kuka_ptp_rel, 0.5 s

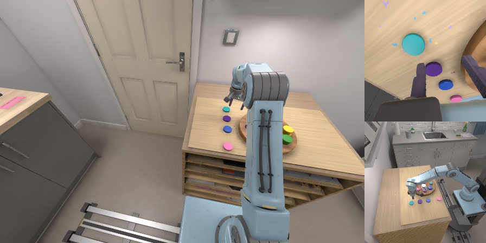R joints -7 44 -11 72 -14 77 -5, 677 20 78, 0 0 -100, -35 -94 0, 57. Torso joints 455. Base. Camera 19 199 583, 67 12 -73, 18 -98 0

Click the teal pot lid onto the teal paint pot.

PTP_REL {A1 -2.25, A2 6.01, A3 0.09, A4 -7.11, A5 -0.52, A6 1.49, A7 2.72}
